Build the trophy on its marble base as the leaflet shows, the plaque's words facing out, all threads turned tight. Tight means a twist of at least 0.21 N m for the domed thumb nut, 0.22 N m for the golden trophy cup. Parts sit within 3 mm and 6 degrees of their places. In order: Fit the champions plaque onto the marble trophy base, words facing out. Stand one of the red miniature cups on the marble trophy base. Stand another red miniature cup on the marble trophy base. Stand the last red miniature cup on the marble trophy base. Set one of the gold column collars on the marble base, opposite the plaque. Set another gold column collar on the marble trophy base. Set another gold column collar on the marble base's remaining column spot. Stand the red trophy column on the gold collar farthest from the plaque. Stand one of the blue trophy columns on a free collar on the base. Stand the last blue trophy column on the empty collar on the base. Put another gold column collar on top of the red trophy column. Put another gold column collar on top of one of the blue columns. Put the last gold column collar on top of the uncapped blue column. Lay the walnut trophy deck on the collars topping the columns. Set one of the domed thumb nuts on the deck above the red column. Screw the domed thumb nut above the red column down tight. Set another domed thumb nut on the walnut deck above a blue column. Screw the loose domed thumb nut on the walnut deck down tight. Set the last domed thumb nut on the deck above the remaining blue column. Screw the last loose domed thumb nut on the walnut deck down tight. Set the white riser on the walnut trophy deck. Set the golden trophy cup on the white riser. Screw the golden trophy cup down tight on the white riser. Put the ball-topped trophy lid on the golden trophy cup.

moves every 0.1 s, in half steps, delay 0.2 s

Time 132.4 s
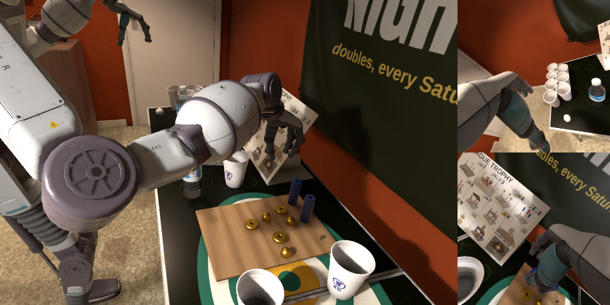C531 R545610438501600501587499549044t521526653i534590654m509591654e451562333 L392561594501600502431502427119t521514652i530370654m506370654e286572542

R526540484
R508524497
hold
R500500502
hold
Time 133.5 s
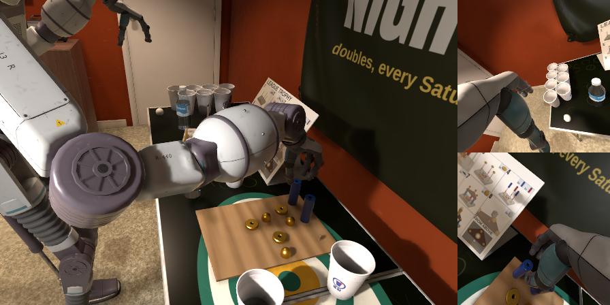C531 R556624430501600501587498550044t521526653i534590654m509591654e452562336 L392561594501600502431502427119t521514652i530370654m506370654e286572542

R500524500
R500512500
hold
hold
Rt500502500i500499500m500499500
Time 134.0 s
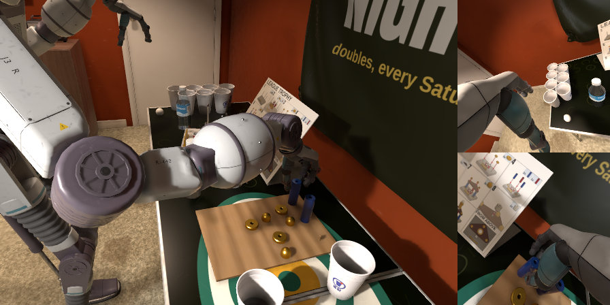C531 R556631431501600501587498549044t521526653i534590654m509591654e451565338 L392561595501600502431502427119t521514652i530370654m506370654e286572542

Rt500505500i500495500m500495500
Rt500509500i500492500m500492500
Rt500511500i500489500m500489500
Rt500511500i500489500m500489500
Rt500504499i499498499m500498499
Rt501511497i499495498m500496498
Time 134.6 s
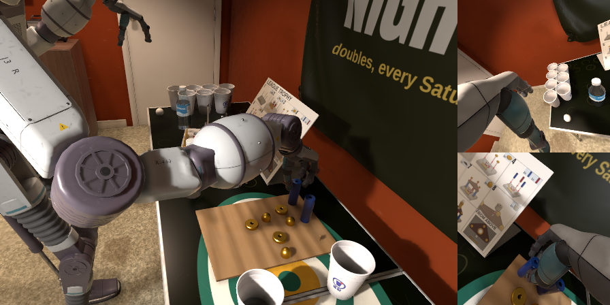C531 R556631431501600501587498550029t521534653i534583655m509583654e451565338 L392561595501600502431502427119t521514652i530370654m506370654e286572542

Rt502519493i498492497m500493496
Rt502520493i499489497m499491496
Rt502519494i498488497m499490497
hold
hold
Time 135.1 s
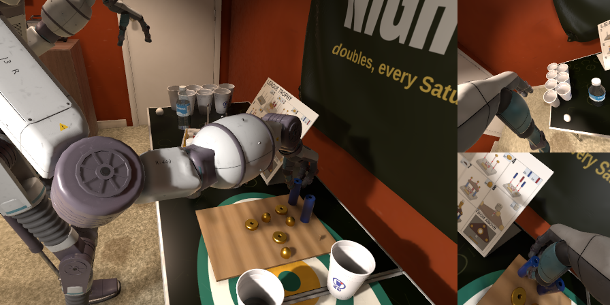C531 R556631431501600501587498550019t522540652i534580654m509579653e451565338 L392561595501600502431502427119t521514652i530370654m506370654e286572542

hold
R500492500
R500482500
R500458500
R500434500
